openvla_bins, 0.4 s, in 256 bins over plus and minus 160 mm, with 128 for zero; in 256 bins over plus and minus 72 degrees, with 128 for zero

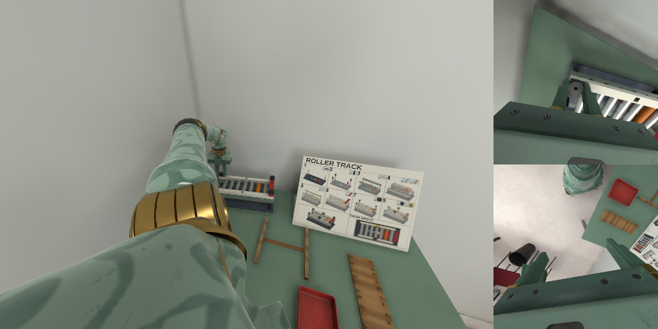R 350 147 -78, 0 85 53, -31 -50 81, 110. L -133 48 860, 0 85 52, 99 6 -9, 25. Base. Head 72 32. Camera 1403, 0 -85 -53

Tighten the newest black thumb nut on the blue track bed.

128 128 128 128 128 128 255 128 128 128 128 154 145 0 128 128 128 128 128
